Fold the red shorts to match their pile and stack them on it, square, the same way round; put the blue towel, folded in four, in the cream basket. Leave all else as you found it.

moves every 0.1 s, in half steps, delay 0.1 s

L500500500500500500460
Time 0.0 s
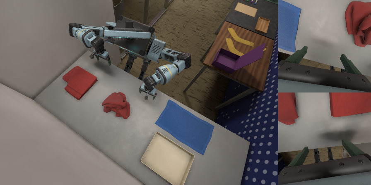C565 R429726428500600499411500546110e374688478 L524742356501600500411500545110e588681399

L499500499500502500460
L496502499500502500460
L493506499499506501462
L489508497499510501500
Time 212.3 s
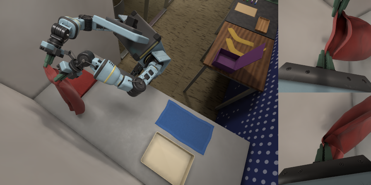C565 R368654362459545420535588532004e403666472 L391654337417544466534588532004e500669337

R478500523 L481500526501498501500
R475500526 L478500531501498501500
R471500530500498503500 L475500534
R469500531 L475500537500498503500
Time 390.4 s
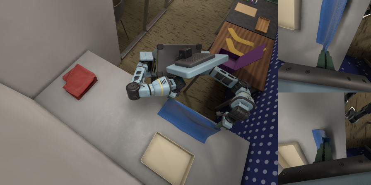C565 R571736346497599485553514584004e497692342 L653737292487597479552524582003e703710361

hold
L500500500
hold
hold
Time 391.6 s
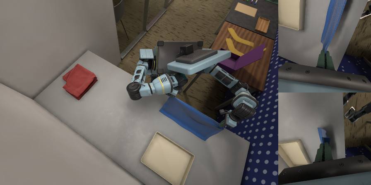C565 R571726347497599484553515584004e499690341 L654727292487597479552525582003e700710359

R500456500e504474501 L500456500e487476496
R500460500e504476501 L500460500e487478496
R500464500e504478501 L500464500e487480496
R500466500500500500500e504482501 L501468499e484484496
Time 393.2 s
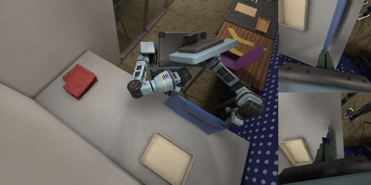C565 R571714347497599485553514584004e501683341 L653715292487597479552525582003e695704357

hold
hold
hold
hold
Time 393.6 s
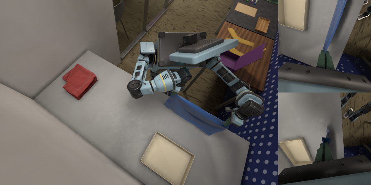C565 R571714347497599485553514584004e501683341 L653715292487597479552525582003e695704357

hold
hold
hold
hold
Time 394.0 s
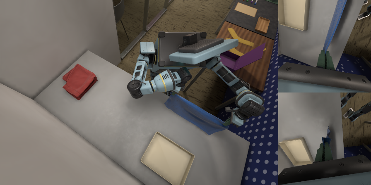C565 R571714347497599485553514584004e501683341 L653715292487597479552525582003e695704357

hold
hold
hold
hold
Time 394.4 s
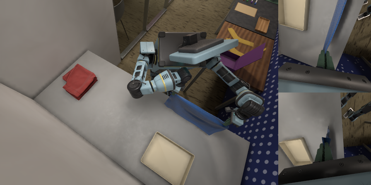C565 R571714347497599485553514584004e501683341 L653715292487597479552525582003e695704357

hold
hold
hold
hold
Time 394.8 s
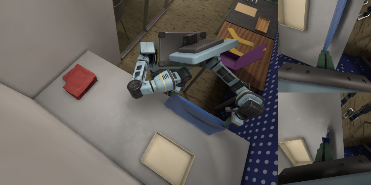C565 R571714347497599485553514584004e501683341 L653715292487597479552525582003e695704357

hold
hold
hold
hold
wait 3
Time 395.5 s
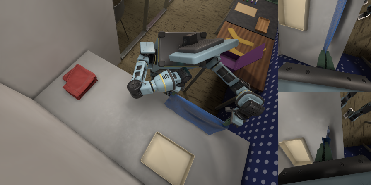C565 R571714347497599485553514584004e501683341 L653715292487597479552525582003e695704357

hold
hold
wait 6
R499502499 L500504497
R499504499e490490504 L500506497e504492501
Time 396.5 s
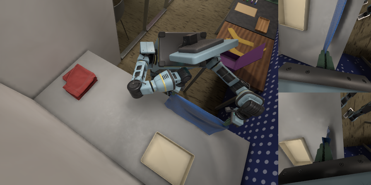C565 R571714347497599485553514584004e501683341 L653715292487597479552525582003e695704357

R497508497e487484507 L499510496e507492504
R496512496e486488506 L497510494e504492501
R494516492e483494509 L494518492497500500500e503500503
R491520489e482496507 L493520487e503500503
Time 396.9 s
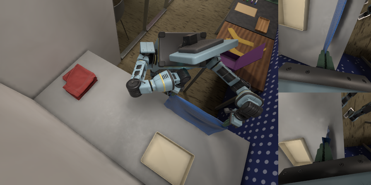C565 R570716346497599485553514584004e499681342 L653717291487597479552524582003e695702358

R491524486499500499500e477494509 L491526486e501498501
R488528483e476490510 L488528483e496498496
R486528480e475486512 L486528478
R483530478e477498509 L483530475
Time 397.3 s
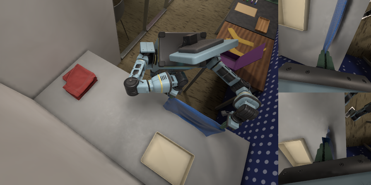C565 R568721342497599485553514584004e495679343 L651723287487597479552525582003e695702358

R481528473499500501500 L484530473
R481528471 L483530472
R481526471499500501500 L481526471
R481528471 L478528471
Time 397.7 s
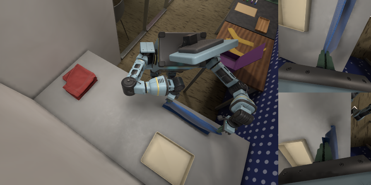C565 R564728336497599485553515584004e490681345 L647729282487597479552525582003e691704355

R480528469496500501500 L480526469
R480526469 L480526469
R480524469 L480526469
R480526469499500501500 L480526469
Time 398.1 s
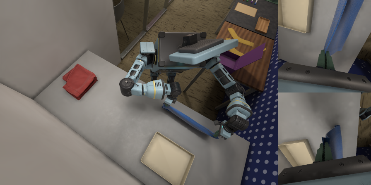C565 R560733330496598483553517583004e486685345 L643735275487597479552525582003e685706351

R480528469 L481526468
R480526469497500500500 L480526469497500500500
R481526471497500500500 L480524469
R481526471 L480524469496498501500
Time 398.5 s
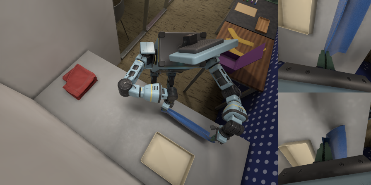C565 R556739323496598482553517583004e483689346 L638741268487597478552526582003e678707348

R480524469497500503500 L480524469
R480524469 L480526469497500503500
R480524469 L480524469
R480524469497500500500 L480524469496500501500
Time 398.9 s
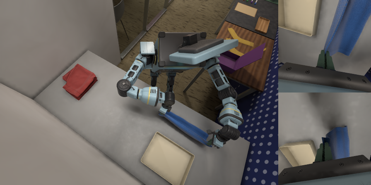C565 R551745316494598481552519583004e481692347 L634746262485596477551528581003e670707345

R481524471 L481522471
R484522473 L484522473497500500500
R486516478499500501500 L484518476
R487514482 L486514480497500500500
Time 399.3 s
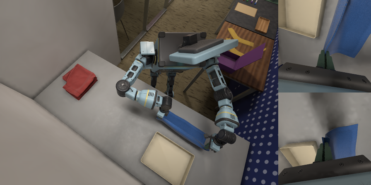C565 R547749310494598480552520583004e479695348 L630751256485596475551529581003e661707343

R490512485 L490510485
R493510487 L493510487499500501500
R494506492 L494506492499500501500
R497504494499500501500 L497504494
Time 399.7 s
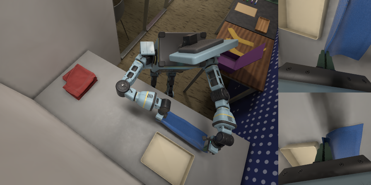C565 R545752307494598480552520583004e478697348 L628753252484595474551530581003e654706342

hold
R500500500 L499500499
hold
hold
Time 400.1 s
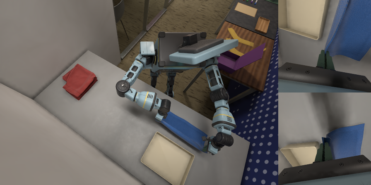C565 R545752307493598480552521583004e478697348 L628754252484595474551531581003e652705342

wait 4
R501500501 L503500500499500501500
R503502503497500500500 L506502503
R506506506 L507506507
R507508507 L510508510499500501500
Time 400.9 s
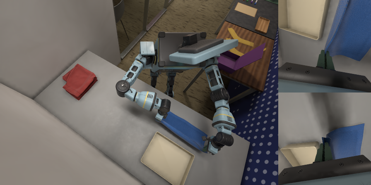C565 R545752307494598479552521583004e478697348 L628754252484595473551531580003e654706342

R510508510499500501500 L513510513497500503500
R514510514497500503500 L519510518
R519512518497500503500 L522512524497500503500
R520512522497500503500 L522512527496500504500
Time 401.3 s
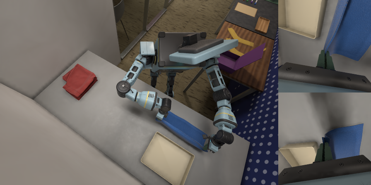C565 R548754309493597478552523582004e480698347 L631756255483595472550533580003e663711344

R519512527494500503500 L523512531494500503500
R520510531493500504500 L524508532493500504500
R522508535493500504500 L524506535492500506500
R523506536493500504500 L524508535493500507500
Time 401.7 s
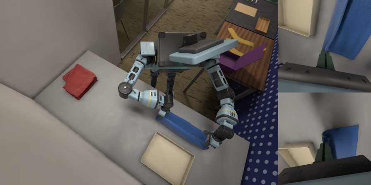C565 R552757315491596474551527581004e483699346 L636758262481593468550537579003e676717349

R522506535492500506500 L523508534493500504500
R520508534492500506500 L520508531493500504500
R517510531492500506500 L517510528493500504500
R516512527490500507500 L517514525493502504500
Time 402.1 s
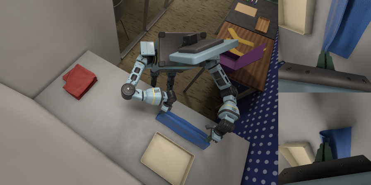C565 R557758322487594469550533580004e488700343 L640760269477590463548543576003e688722357

R517514525489500509500 L516516524493500504500
R516518524486500509500 L517518522494500506500
R514520522486500509500 L516520521493500504500
R510522521487500507500 L514522520493500504500
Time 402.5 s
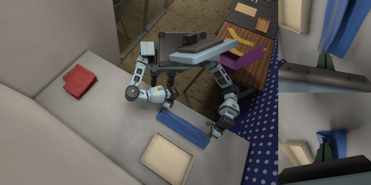C565 R560761328482590461548543576004e495701341 L644763275474588459547548574003e695726363

R510524518487500507500 L512524517493500504500
R510526515489500509500e538500490 L509526514493500504500
R507530513490500507500e539490491 L509530511494500503500
R507530510493500504500e531498494 L507532510496500504500
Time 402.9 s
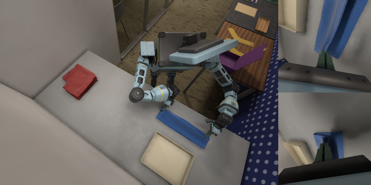C565 R563767332477585453546552572004e503704339 L646768279472585455545553572003e700730369

R504530507496500504500e521510495 L506532508496500504500
R503530506497500503500 L504528504496500501500
R501524504 L503524503496500501500
R501520504499500501500 L501520501
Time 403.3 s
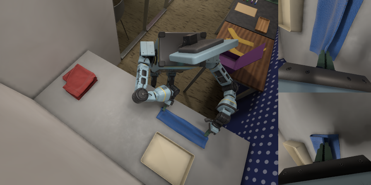C565 R564773333475582449544556570004e508705338 L647774281470583453544556570003e702733373

R501514504 L501516501
R501508501499500501500 L500510500
R500504500
hold
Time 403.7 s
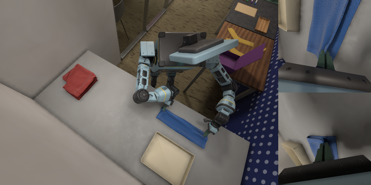C565 R564776334474582449544557569004e510707338 L648778281469582452544557569003e702734374

hold
hold
R503500506 L504500507
R506502511 L509502511
R509502514e518498498 L511502514
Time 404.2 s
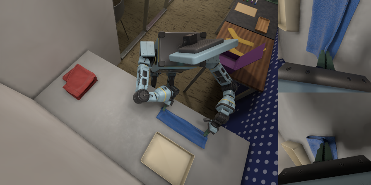C565 R565777335474582449544557569004e510708338 L648778282469582452544557569003e702734375

R509502514500500500512e520490497 L510502513499500501512
hold
L500502503500500500500
R500500500
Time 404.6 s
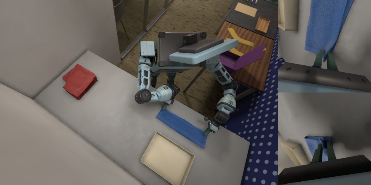C565 R566777337474582449544557569016e513707338 L650778284469582451543558569015e704734377

hold
hold
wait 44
R500500500500500500512 L500500500500500500512
hold
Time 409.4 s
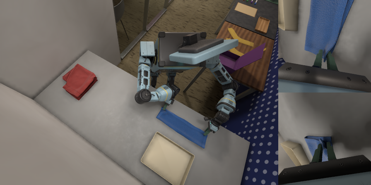C565 R566777337474582449544557569016e513707338 L650779284469582451544558569015e704734377

hold
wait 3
L500498500
L503494503
R500498503 L504488507
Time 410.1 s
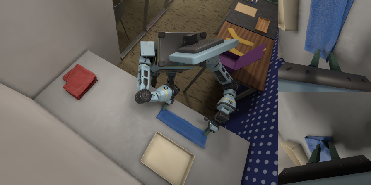C565 R566777337474582449544557569028e513707338 L650778284469582451544558569027e704734377

R501494504 L507482513
R504492507 L510476515
R506490508e510488498 L513470518
R504490510500500500503e516482498 L513468518500500500503
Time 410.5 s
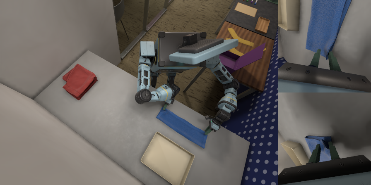C565 R566776338474582449544557569028e514707338 L651775286469582451544558569027e707732379

R504488510e518476498 L509474511503494503500
R506486511e518476498 L504482504507486504500
R506482511e516472498 L501484499511480506500
R503482511e517470500 L503486500513478507500
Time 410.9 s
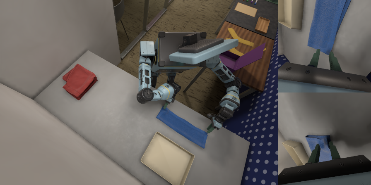C565 R568773340474582449544557569031e517702337 L653769289470582452539557572030e709730380

R503480508e514468500 L504486499513476507500
R504480507500500500503e508474500 L504486499514474508503
R501480504503500497500e496480501 L504484499514472508500
R500480503507500496500 L504486499514474508503
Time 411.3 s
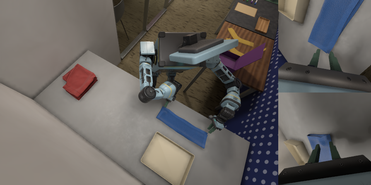C565 R569769342474582449544557569034e520696337 L654766289474585455522551583031e708729378

R497482503508500494500 L503488497514474508500
R497480503507500496500 L501488496514474508500
R494482503507500496500 L500490497514474508500
R494482503507500493503 L501490496514474508503
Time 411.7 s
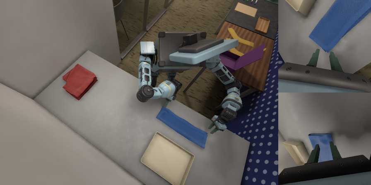C565 R568765343477585453546552572034e516693337 L654763288477588459502542591034e706728375

R492482503507500493500 L500490494514474508500
R490482504507498496500 L500490494514474505500
R490482504507498496500 L498492493514474505500
R487482504508500494503 L500492492514472508500
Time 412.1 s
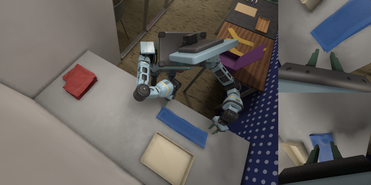C565 R567761343481588457547546575037e509690338 L654761287479591464482532593037e703727371

R486482503508500494500 L496494490514474508500
R483482503508500494500 L494494489514474508504
R482482502507500496500 L493494487514474508500
R480484500507500496500 L494496486514474508500
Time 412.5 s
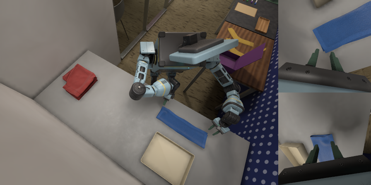C565 R564757344485592463549540578040e502688340 L654760285480593470462521590041e699727367

R480484500508500494500 L493496485514474508500
R477482500508500494503 L491496483513474507500
R476482499506500494500 L488496480513474507500
R476484499506500494500 L490498479514474508503
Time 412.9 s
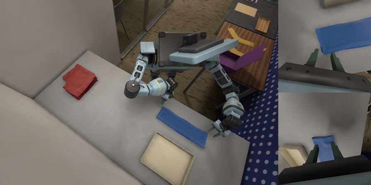C565 R559753344489594468550533580043e492687342 L652759281480595476444509582041e694726362

R475486497507500496500 L488496478514474508500
R473486496507500496500e456488522 L488498478513476507500
R474486495507500496500 L487498476511478506500e470484476
R477488497507500496503 L487500479510480504500
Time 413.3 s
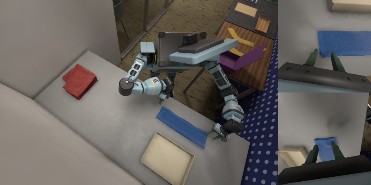C565 R554750344493596472551527581043e483685347 L650758277478596482429497570044e687724357

R480490495504500496500 L488496480507484504500
R482494496503500497500 L491504483507486504500
R486492495503500497500 L493500485506488503500
R490494496 L494500489506492503503
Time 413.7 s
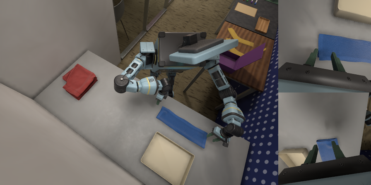C565 R549748343496597476552523582046e476685351 L648758272477596485421490560044e681721352

R491496497503500500500 L496500493503494503500
R493498499 L497500494501496501500
hold
hold
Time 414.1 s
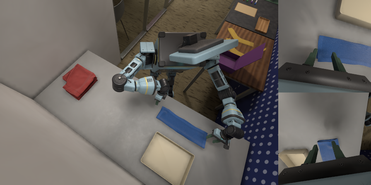C565 R547747342496597478552521583046e473685353 L647758270476596487418487555047e678720351

L500500500
hold
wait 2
R499500499500498500500
R499500496501496501500 L500502500
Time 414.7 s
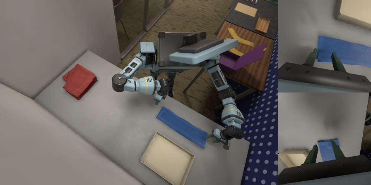C565 R547747342496597478552521583046e473685353 L647758270476596487418487555047e678719351

R497500492501492501500 L500504500
R494500489503490503500 L500506500501500499500
R490500487504488504500 L500506500
R487500485506486503500 L501506499503498500500
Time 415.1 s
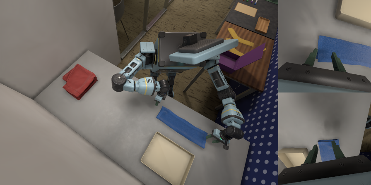C565 R546747340496598479547520586046e472685353 L647759270476596487418487555047e678720350

R486500480507482504500 L503510500503498500500
R481500476507478507500 L500512500504500499500
R477500475509474508500 L500514500
R474500475509472508500 L501514499504500499500
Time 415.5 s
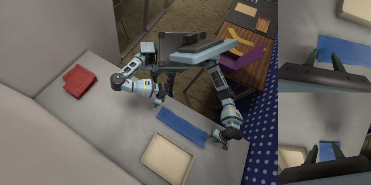C565 R542747336494598484533517593046e470686355 L647761270477597490417486554047e676720350

R473498476509470508500 L500516500
R470498479509470508500 L500514500504500499500
R467500479509472508500 L503516500504498499500
R467500479509472508500 L501514499504498499500
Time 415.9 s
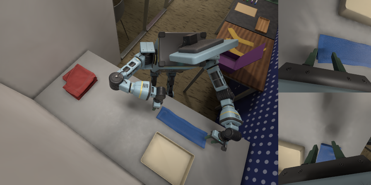C565 R536747331491599489511512599046e467686357 L647764270478597492417485554047e674720349

R467500482511470508500e492496506 L500516500
R467500482510470510500e493492507 L500514500503500497500
R466498483509470508500 L500516500504500499500
R466500486509470508500 L500516500504500499500
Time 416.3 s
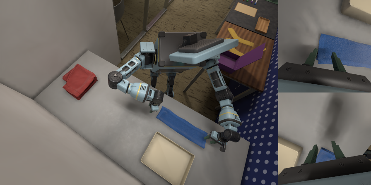C565 R529747327487599494488505599046e466686358 L647768270479598495417485553047e672720348

R466500486504470504500 L501514499504500499500
R467500488501470501500 L501514499504500499500
R466500489499470499500 L500514500504498499500
R462500491496470496500 L500514500503498497500
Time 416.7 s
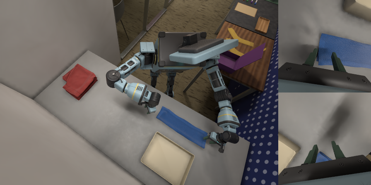C565 R522746324485599494466501594046e462687361 L648771270480598498416484552047e669719347

R456500493496468496500 L500514500503500497500
R453500496496468496500 L501514499504500499500
R452500498496468496500 L501514499
R449500501496470496500 L500514500504498499500
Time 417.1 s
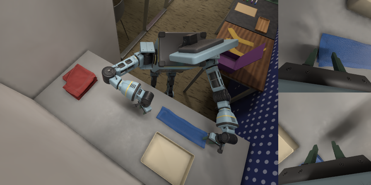C565 R512747323491599488446505584046e454689370 L648774270481598500416484551047e666719346

R446500503497470494500 L501516501
R445498505497468494500 L500514500504500499500
R449498506496470496500 L500516500504500499500
R453500508496474496500 L500512500
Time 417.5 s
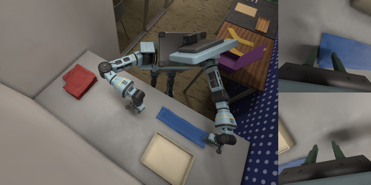C565 R501746324498599484428510569046e446692382 L648777270482598503415483550047e661717345

R459502508497480497500 L501510499501500499500
R465500508499482499500 L503508500
R472500506499486499500 L499506499501500499500
R477500503499490499500 L501508501e457476489
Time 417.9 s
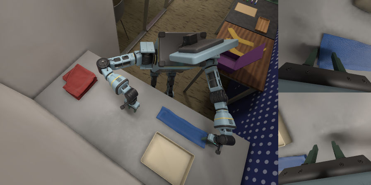C565 R492746326502598482419512557046e441694392 L648779270483598504415483550047e657716344

R484500502499492499500 L500502500501500499500e473482493
R489500503499494499500 L499502504e503504497
Le514514500
hold
